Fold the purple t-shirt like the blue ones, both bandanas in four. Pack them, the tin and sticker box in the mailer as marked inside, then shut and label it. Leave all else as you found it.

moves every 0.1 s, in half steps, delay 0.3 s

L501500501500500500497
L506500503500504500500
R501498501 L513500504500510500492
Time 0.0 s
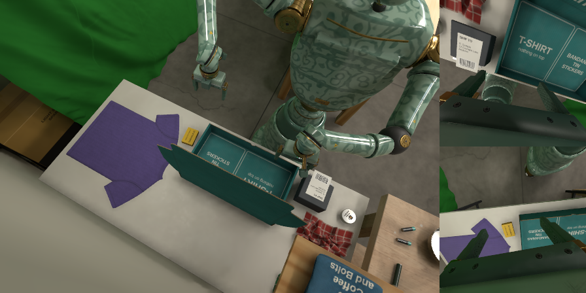C567 R494718398500600499593499463110e496625461 L571724327500600500407500537110e642683332

L523500505500518500500
L533500506500526500493
L538502509500530500500
L543502510500534500493
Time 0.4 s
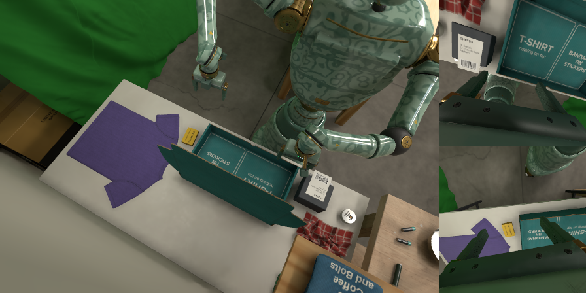C567 R494718398501600499593499463110e496625460 L573724327500600500409500542102e644683331

L546502510501536499500
L544502509501534499494
L543502510500534500500e537518496
L543502510500534500493e537520499
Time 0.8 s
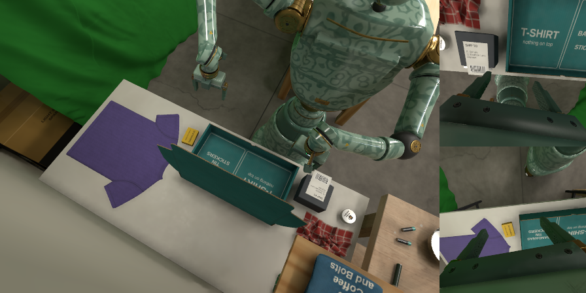C567 R494718398501600499593499463110e496625461 L581725329499600499422500563088e652685329

L544504509501534499500
L544504509501534499494
L544502512500534500500
L544502512499536499493
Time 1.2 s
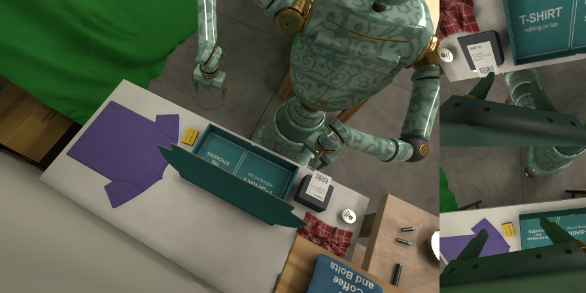C567 R494718398501600499593499463110e496625461 L592725331499600500444500583075e663690327

L543502510500536497500
L543502510501534499494
L544502509500534500500e544500498
L544502509500534500493
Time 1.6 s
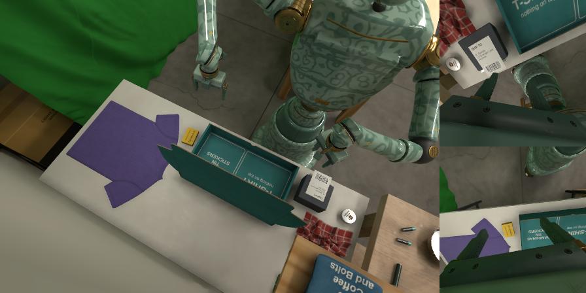C567 R494718398501600499593499463110e496625461 L601726333500600499466501594062e669691327

L543502510501534499500
L543504510501534499494
L543502510500534500500
L544502512500534500494e543500505
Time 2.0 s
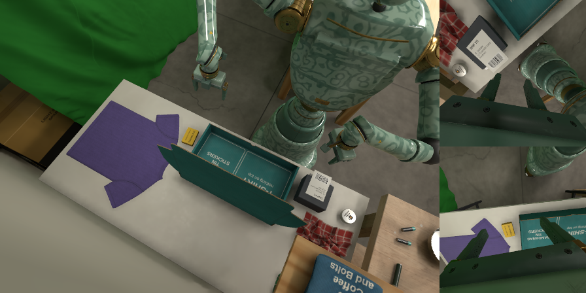C567 R494718398501600499593499463110e496625461 L610727335499600500492500600049e679692327

L543502510500534500500e543496505
L541504509500532497497e540502508
L534502508501526499500
L523500505500520500500
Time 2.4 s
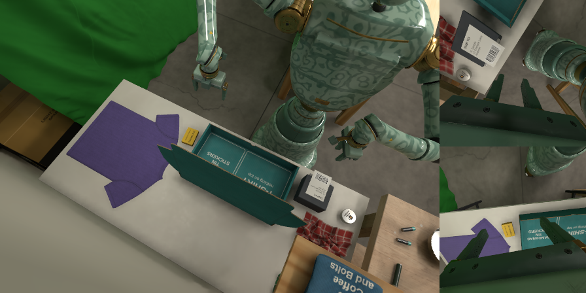C567 R494718398501600499593499463110e496625461 L621727338499600500522500598037e690693328

L514500502500512500500
hold
hold
hold
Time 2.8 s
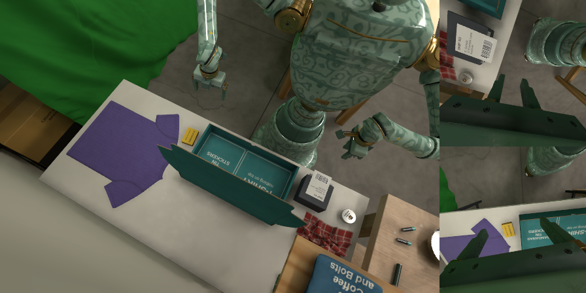C567 R494718398501600499593499463110e496625461 L626728339499600500536500593034e695694330

R501500499
R507502496497504497500
R514502488491510492500e499506504
R525504480488518486500e497510506
R533504471484526482500e496518507
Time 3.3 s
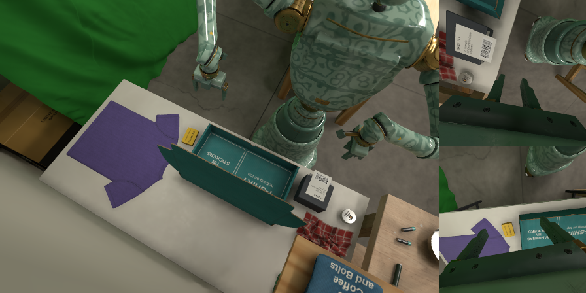C567 R494718398501600499593499463110e496625460 L626728339500600500537500593034e696694330

R541502459480532475500e495520509
R548498449475538468500e493526510
R552494442475546462500e490536513
R555486431475556454500e490540513
